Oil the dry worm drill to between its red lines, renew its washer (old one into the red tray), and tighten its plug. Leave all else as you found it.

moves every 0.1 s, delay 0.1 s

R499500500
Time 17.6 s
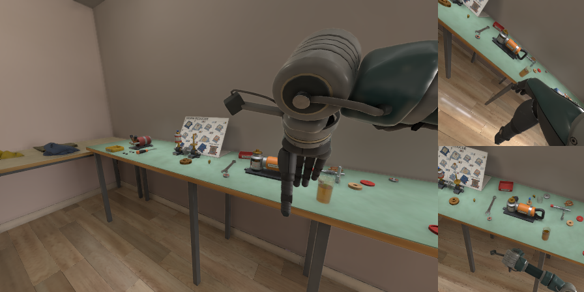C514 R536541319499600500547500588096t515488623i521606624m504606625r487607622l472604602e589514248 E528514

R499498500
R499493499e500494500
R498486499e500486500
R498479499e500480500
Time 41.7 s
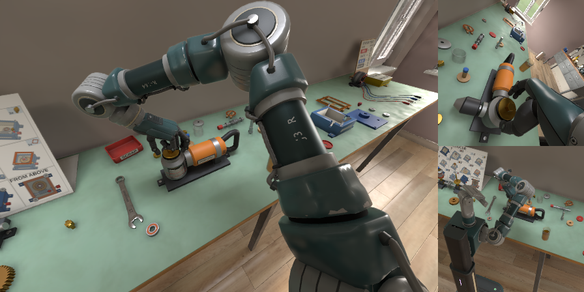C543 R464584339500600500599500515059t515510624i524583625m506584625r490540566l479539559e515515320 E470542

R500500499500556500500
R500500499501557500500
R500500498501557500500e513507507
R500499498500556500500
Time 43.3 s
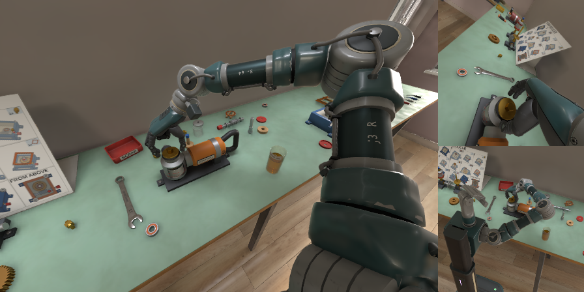C543 R463584339500600500401500483057t515511624i524583625m506583625r490540566l479539559e561519320 E470542

R499501498500507500500t500504500i500495500m500495500
R500500498501503500500t500499500i500495500m500495500
R500500498501501500500i500495500m500495500
R500500498500501500500t501500500i500499500m501500500
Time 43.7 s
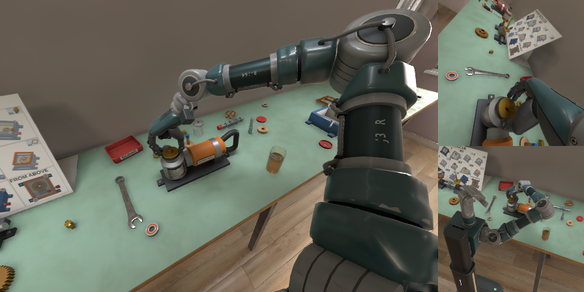C543 R463585339500600500400500496046t515515624i524576625m506577625r490540566l479539559e562516318 E470542

Rt501507499i500498499m500498499r500500499
Rt501512499i500496500m500496499r500500497l500500498
Rt501514498i499494499m500494498l501500497
Rr500500497
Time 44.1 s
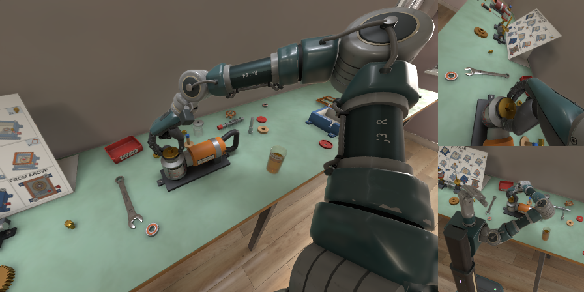C543 R463585339500600500400500497045t515516624i524576625m506576625r490540565l479539559e562516318 E470542

R499500498500498500500t501513498i499492498m500492498r500500497l501501498
R499500498500493500500t502512499i500492499l500500498
R500500499500485500500t501506500i500496500m500496500r500500497l500500498
R500500499500476500500r500501498l500500498
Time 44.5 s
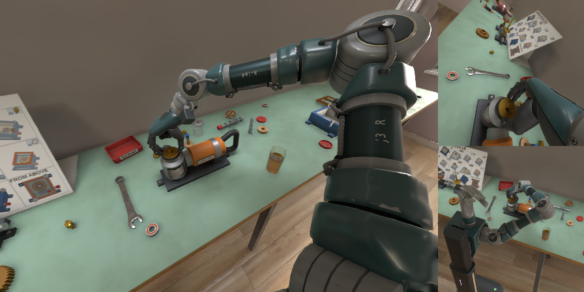C543 R463585339500600500400500493043t514517624i524575625m506575625r491540561l479540555e562517319 E470542

R500501499500465500500
R500501498500454500500
R500501499500447500500
R499501499500444500500
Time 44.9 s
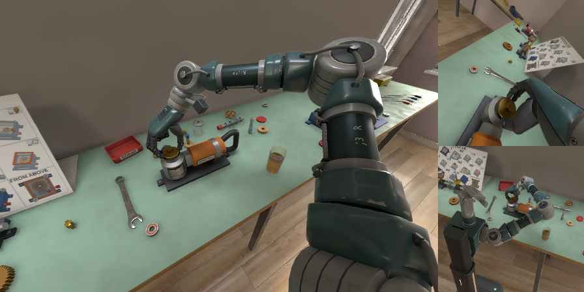C543 R463584339500600500415500448043t515517624i524575626m506575626r491541559l479540554e557526325 E470542

R499500499499444500500
R500500499499444500500
R500501499500444500500e448504502
R500501499500444499500
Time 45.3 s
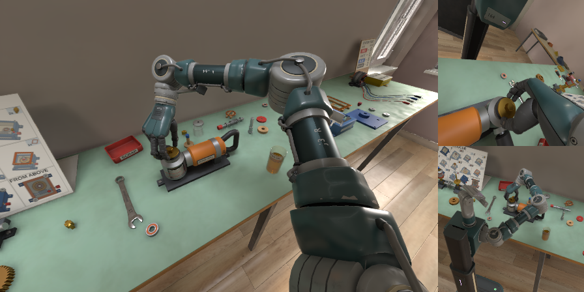C543 R463584339499600500478500402043t515517625i524575626m506575626r491541559l479540554e538532330 E470542

R499501499500444499500e455495493
R499501499500444499500e459486489
R500500499501444499500e468479486
R500500499500443499500e476478485
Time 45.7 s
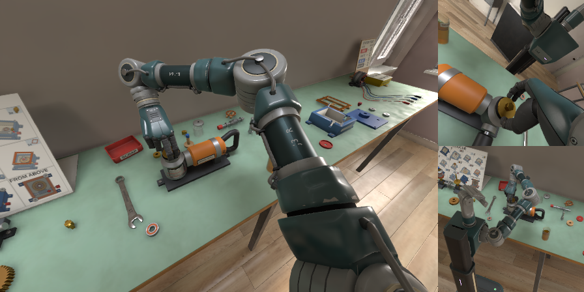C543 R464584339499600500555500417043t515517625i524576626m506575626r491541559l479540554e520529328 E470542

R500501500500443499500e484474484
R500501500500444500500e493475487
R500501499500444500500e501473486
R500501499500444499500
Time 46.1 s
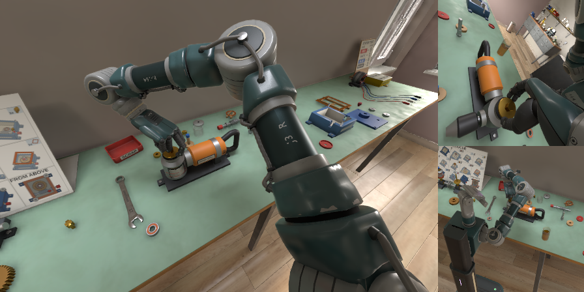C543 R464584339499600500599501483043t515517624i524576626m506575626r491541559l479540554e514519322 E470542

R499501499501444499500e517483494
R500501499500444500500
R500501499500444500500
R499501498500444500500
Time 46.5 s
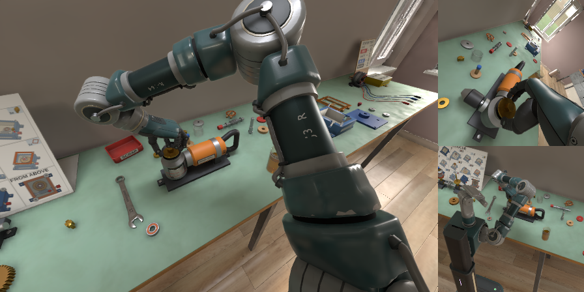C543 R464584339500600500580500560043t515517624i524575626m506575626r491541559l479540554e521511319 E470542

R499501498500444500500
R500501498500444500500
R500501497500444500500
R500501497500444501500
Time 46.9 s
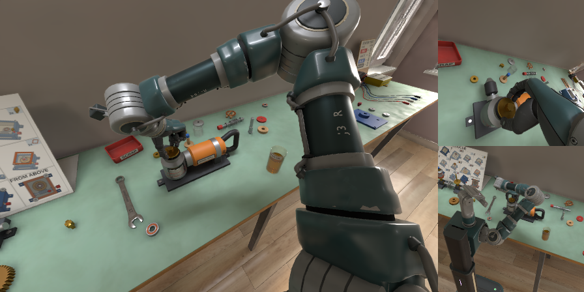C543 R464584339500600500512500599043t515517625i524575626m506575626r491541559l479540554e540512321 E470542

R500502497499445501500
R500501497500448501500e545524499
R499501497500452500500
R499501497500458500500t499506499i500495499m500496499l500500501
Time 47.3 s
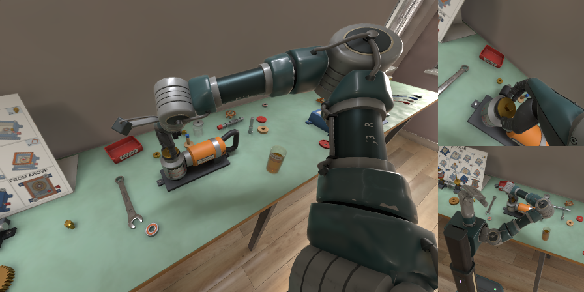C543 R463584339500600500439500579043t515518625i524576626m506575626r491541559l479540554e560521322 E470542

R500501498499465501500
R500501498499475501500
R500501498500484501500
Rt502506500
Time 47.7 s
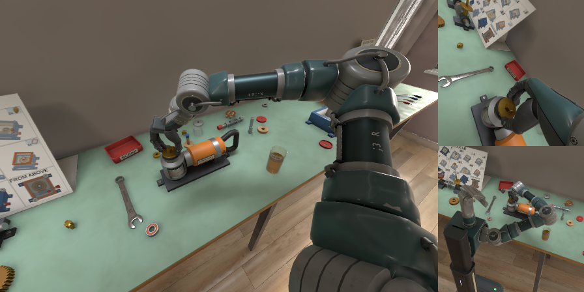C543 R463584339500600500408500539042t514518624i524575625m506575625r491541560l479540554e567528322 E470542

hold
R500501498499500500500
hold
hold
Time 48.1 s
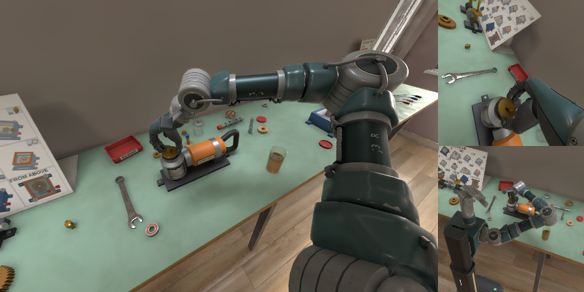C543 R463584339500600501406500533042t514518625i524575625m506575625r491541560l479540554e568529322 E470542

R500503498t501504499i499497499m500497499
R499505498500502500500t500501500i500499500m500499500
R499504498500504500500t500499500i500501500m500501500
R499502498499507500500t500499500i500502500m500502500
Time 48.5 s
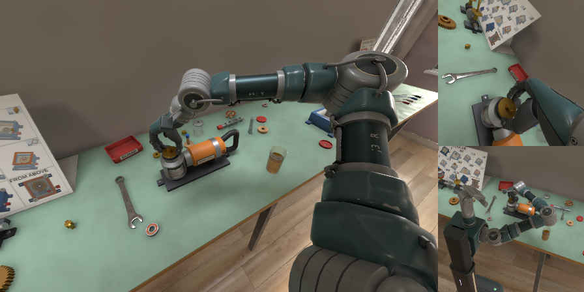C543 R463584339500600501406500533044t514517624i524575625m506575625r491541560l479540554e568529322 E470542

R500501499499512500500t501499500i500502500m500502500e497493498
R500501499500519500500t501498500i500503500m500503500
R499500498500529500500t501495500i500506500m500506500r500500501l500500501e491492501
R499499498500539500500t501494500i500506500m500506500r500499503l500499502
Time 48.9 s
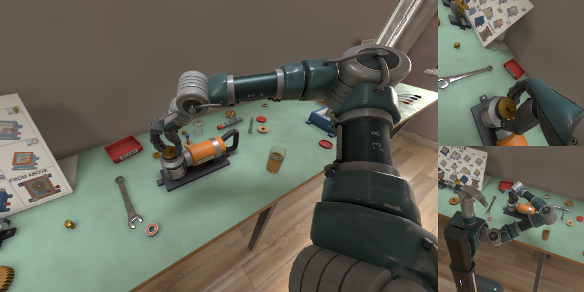C543 R463585339500600500413500549048t514514624i524578625m506578625r491541560l479540554e566526322 E470542

R499499498500546500500t501496500r500498503l501499503
R499499499501551500500r500499503
R499499499501553499500l500500502
R500499499501554499500r500500502l500500502
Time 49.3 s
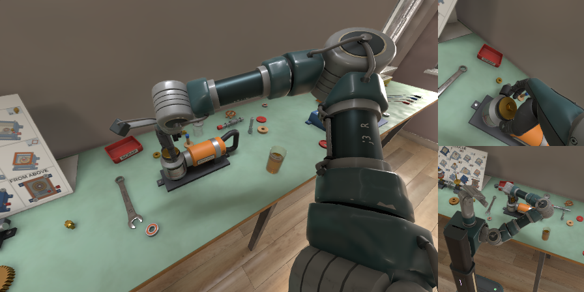C543 R463585339499600500459500591059t515509625i524583625m506584625r491539563l479539557e555520323 E470542

R500500499500554499500
R500500499500554500500t500501500r499500502e448486493
R500500499500554499500l500500501
R500498499501554499500
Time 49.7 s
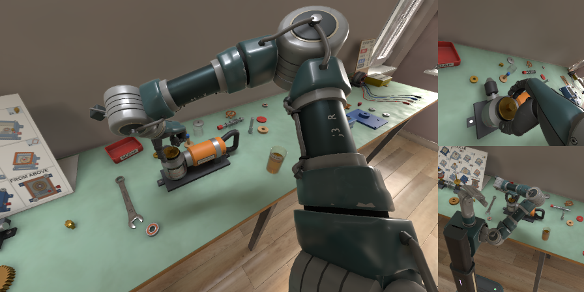C543 R463585339499600500534501594059t515509624i524584625m506584625r490539565l479539559e534514322 E470542

R500499499500553499500r500501501e463505497
R500500499500553500500e467503495
R499500498500548500500
R499499498501540500500i499499500m500499500
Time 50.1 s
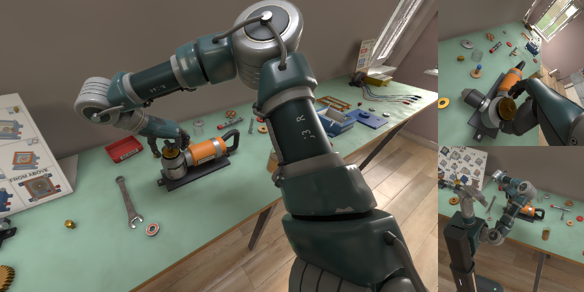C543 R464585339500600500591500542059t515510625i524584625m506584625r490540566l479539560e518514320 E470542

R500501499500530500500t500505500i499494500m500495500
R500502499500520500500
R500502498500511500500i500495500m500495500
R500500498500505500500t500504500i500495500m500495500
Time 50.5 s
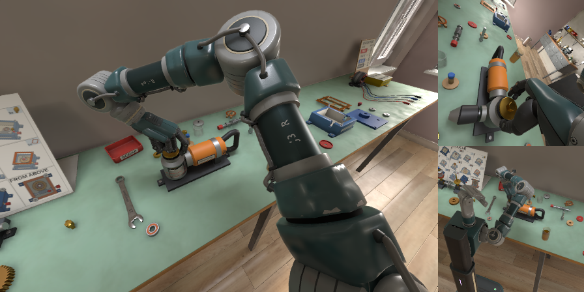C543 R464585339500600500600500497052t515513625i523579625m506580625r490540566l479539560e514517321 E470542

R500500498500502500500t500504500i500495500m500495500
R499500499500501500500t500504500i500501500m500498500
R499500499500498500500i500499500r500500499
R499500499500493500500t501509499i500497500m500497499r500500497l500501498e499496498
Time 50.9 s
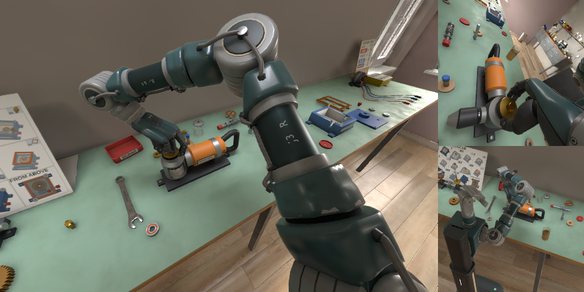C543 R464585339500600500600500492047t515515625i524577625m506577626r490540566l479539560e513518321 E470542

R500500499501483500500t501512498i499493499m500493498l501500497
R500500499501474500500r500500497l501501497
R500499499500464500500t501513498i499492499m500492498r500500497l501501497
R500500499499455500500r500500497
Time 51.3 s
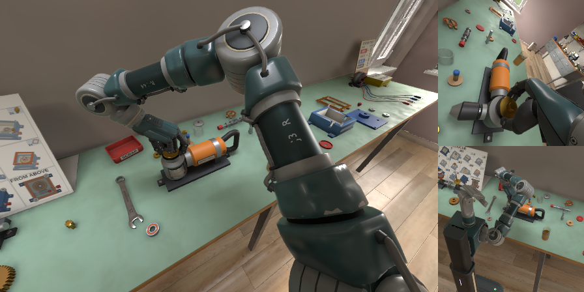C543 R464586339500600500599500514045t515517624i523576625m506576625r490540563l479539557e515516320 E470542

R500499499500449500500r500500497l500500498e524490499
R499499499500448500500r500500497l500500498
R499500498500448500500
R499500499500448500500r500501497l500501498
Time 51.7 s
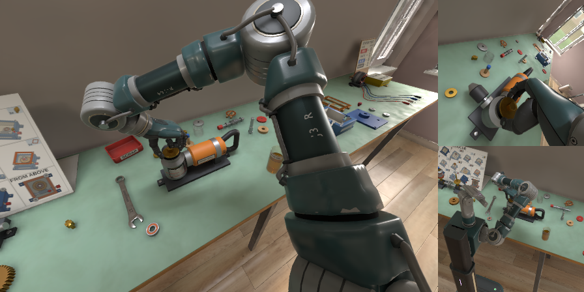C543 R463585339500600500566500575044t515516624i523576625m506576625r490540560l479540554e525512320 E470542

R500500499500448500500e547505504
R500500498500449500500
R500500498500453500500t500514498r500501499l500501498
R499500498500460500500
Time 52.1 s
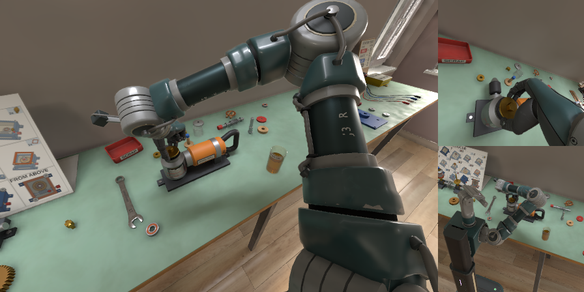C543 R463585339500600500497500600044t515516624i523576625m506575625r490541557l478541552e543514322 E470542

R499500499500470500500
R499499499500481500500r499501499e519508499
R499498498500490500500
R500497498
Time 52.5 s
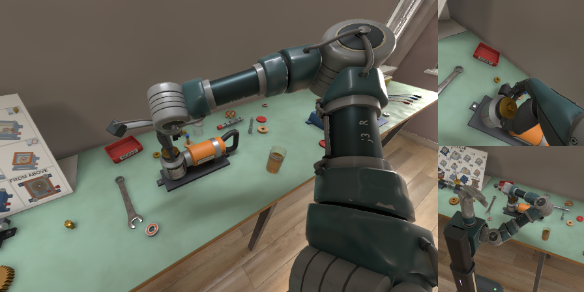C543 R463585339500600500453500588044t515516624i524576625m506575625r490542556l478542551e556519322 E470542

R500497499
hold
R499499499500500500500
hold
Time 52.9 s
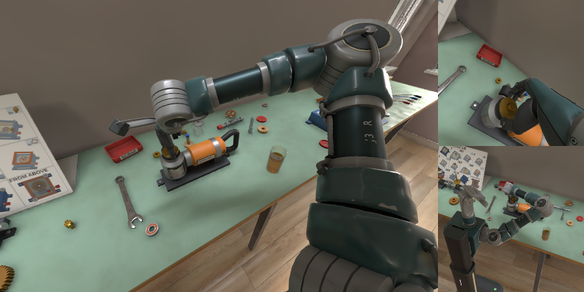C543 R463584339500600500450500587044t515516624i524576625m506576625r490542556l478542551e557519322 E470542

hold
R500496498
R500492498
R499486498
R498479499
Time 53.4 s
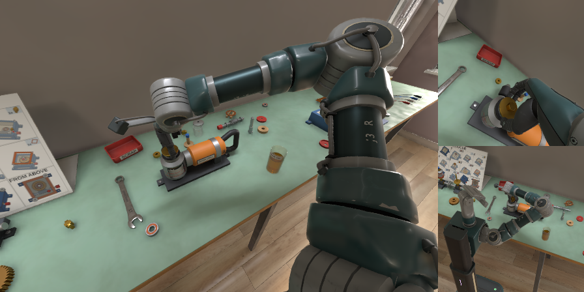C543 R463583339500600500450500587044t515516624i524576625m506576625r490542556l478542551e557518321 E470542

R490476498500503500500
R479479496500507500500
R467494493500510500500e459484500
R460512492500513500500e447489502
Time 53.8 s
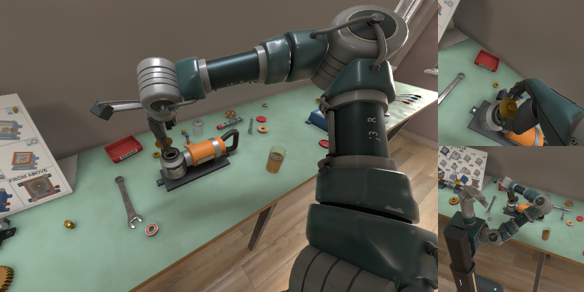C543 R459574339500600500454500589044t515516624i524576625m506576625r490542556l478542551e552514320 E470542

R458524492500514500500e442498503
R459529493500513500500e442505502
R466532494501511500500
R473537494501509500500
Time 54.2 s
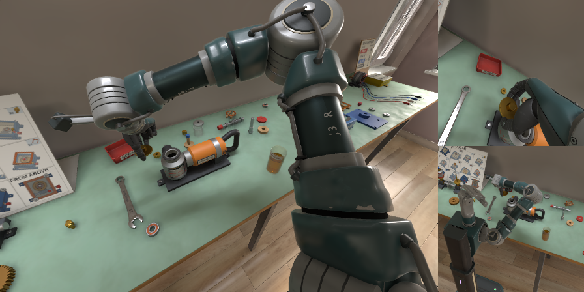C543 R442583336500600499472501596044t515516624i524576625m506576625r490542556l478542551e529512321 E470542

R481541495500507501500
R488543497500504501500
R494540498500502500500
R497535498
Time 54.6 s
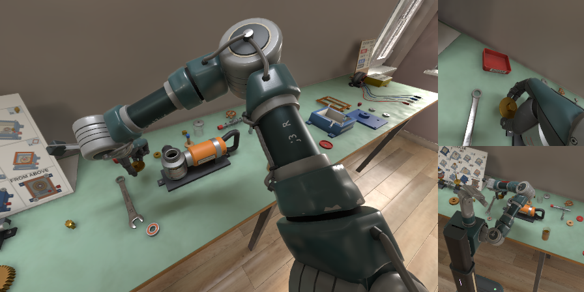C543 R433600335500600500482500598044t515516624i524576625m506576625r490542556l478542551e514520323 E470542

R498527497
R500519498
R500510499
R500504499m500495499r500501500
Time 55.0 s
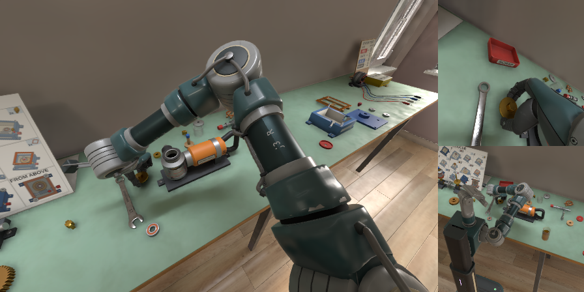C543 R433613334500600500482500598044t515516624i524576625m506576625r490542556l478542551e510527324 E470542

R500502499t500506500i500497500m500497500
R500501498t500499500i500501500m500501500r500499500
Rr500499500
Rt500499500i500502500m500502500
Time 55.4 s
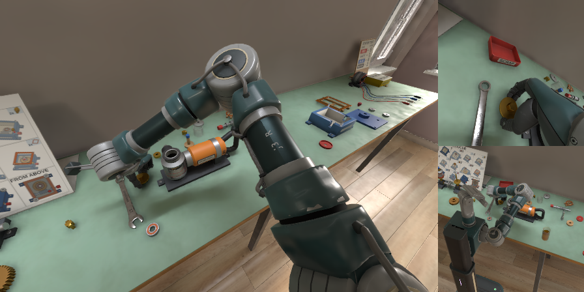C543 R432614335500600500482500598047t515515625i524577625m506577625r490542556l478542551e510528324 E470542

Rt500498500i500502500m500502500
Rt500497500i500503500m500503500
Rt500493500i500507500m500507500r500498502l500499501
Rt500495500r500499506l501498505
Ri500505500r500500505l500498504
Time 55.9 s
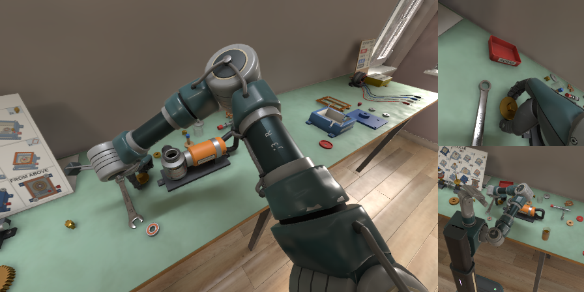C543 R433614335500600500482500598057t515510625i524582626m506582625r490541557l478541551e510528324 E470542

Rr500500504l501498506
Rr500500502
Rr500500502l501500504
Rr500500502l500500502
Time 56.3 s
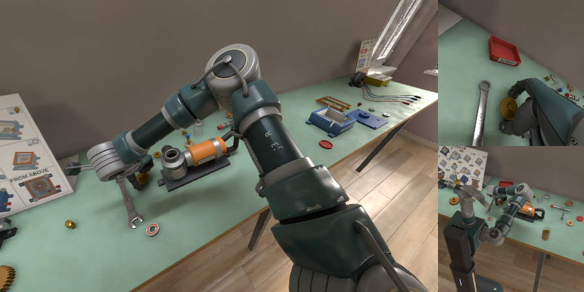C543 R433614334500600500482500598062t515508625i524585625m506585625r490541563l479539558e510528324 E470542

Rr500500502
Rr500500502l500500501
Rr500500502
hold
R500495499
R500487499
R500474499e506484495
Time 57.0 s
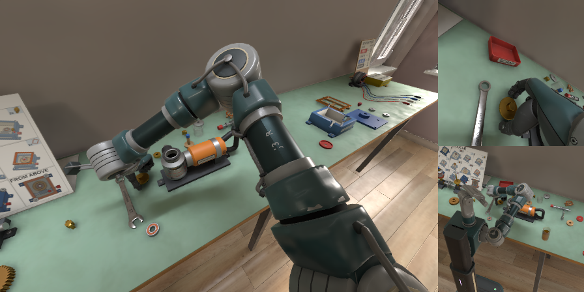C543 R433613335500600500482500598062t515508625i524585625m506585625r490541566l478539560e510527324 E470542

R499461499
R499452499
R500449499
R500453499
